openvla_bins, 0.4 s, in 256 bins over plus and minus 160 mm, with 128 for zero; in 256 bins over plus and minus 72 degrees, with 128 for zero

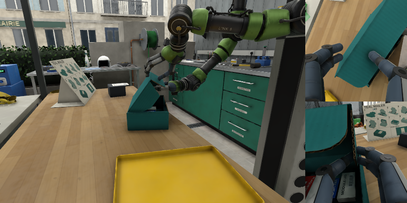R -4 -73 896, -100 5 2, 0 -28 96, 0, tips 0 -8 144, 12 7 145, -12 7 145. L 8 -111 708, -60 58 56, 77 23 59, 50, tips 0 34 146, 12 -33 146, -12 -33 147. Base. Camera 316, -2 -96 -29

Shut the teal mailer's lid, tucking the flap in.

128 126 127 128 128 126 0 128 109 138 128 142 133 128 141 133 122 136 131 128 130 121 103 128 128 128 128 128 128 128 128 128 128 128 128
